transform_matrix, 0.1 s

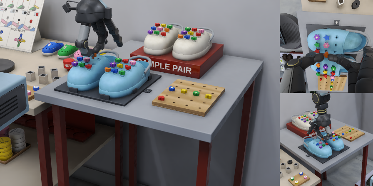R 663 -23 953, 1 0 -100, 99 -10 1, 9, tips 0 -19 158, 30 116 164, 0 14 161, -30 117 164. Camera -504 -618 1386, 86 32 -40, 36 -93 1
matrix: 0.100 0.995 0.006 0.663 0.995 -0.100 -0.001 -0.023 -0.001 0.006 -1.000 0.953; gripper: 0.009; thumb: 0.000 -0.019 0.158; index: 0.030 0.116 0.164; middle: 0.000 0.014 0.161; ring: -0.030 0.117 0.164

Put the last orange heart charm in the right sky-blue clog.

matrix: 0.092 0.996 0.006 0.663 0.996 -0.092 -0.002 -0.023 -0.001 0.006 -1.000 0.953; gripper: 0.000; thumb: 0.000 -0.016 0.157; middle: 0.000 0.008 0.158
